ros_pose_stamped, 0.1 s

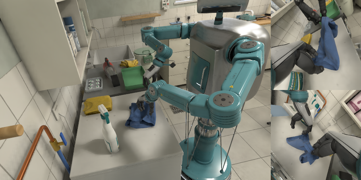R 406 -19 1037, 1 0 -100, 97 24 1, 0, tips 13 41 125, 22 50 126, 6 53 125. L 464 105 970, 0 0 -100, -53 85 0, 45, tips 16 -17 124, 21 -77 125, 4 -77 125. Base. Camera 578 795 1555, -8 -84 -53, -98 16 -10
right_pose: {position: {x: 0.4060, y: -0.0188, z: 1.0372}, orientation: {x: 0.618, y: 0.786, z: 0.002, w: 0.003}}
right_gripper: {position: 0.0000}
right_thumb: {thumb_x: 0.0131, thumb_y: 0.0407, thumb_z: 0.1247}
right_index: {index_x: 0.0219, index_y: 0.0500, index_z: 0.1256}
right_middle: {middle_x: 0.0058, middle_y: 0.0529, middle_z: 0.1250}
left_pose: {position: {x: 0.4642, y: 0.1051, z: 0.9702}, orientation: {x: -0.277, y: 0.961, z: 0.000, w: 0.002}}
left_gripper: {position: 0.0450}
left_thumb: {thumb_x: 0.0155, thumb_y: -0.0167, thumb_z: 0.1239}
left_index: {index_x: 0.0208, index_y: -0.0768, index_z: 0.1251}
left_middle: {middle_x: 0.0042, middle_y: -0.0767, middle_z: 0.1248}
base: {forward: 0.0000, left: 0.0000, turn_left: 0.000}

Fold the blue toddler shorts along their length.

right_pose: {position: {x: 0.4105, y: -0.0139, z: 1.0472}, orientation: {x: 0.608, y: 0.794, z: 0.001, w: -0.001}}
right_thumb: {thumb_x: 0.0193, thumb_y: 0.0753, thumb_z: 0.1074}
right_index: {index_x: 0.0181, index_y: 0.0264, index_z: 0.1130}
right_middle: {middle_x: 0.0052, middle_y: 0.0423, middle_z: 0.1195}
left_pose: {position: {x: 0.4645, y: 0.1063, z: 0.9687}, orientation: {x: -0.278, y: 0.960, z: 0.001, w: 0.002}}
left_gripper: {position: 0.0449}
left_thumb: {thumb_x: 0.0155, thumb_y: -0.0168, thumb_z: 0.1239}
left_index: {index_x: 0.0212, index_y: -0.0774, index_z: 0.1247}
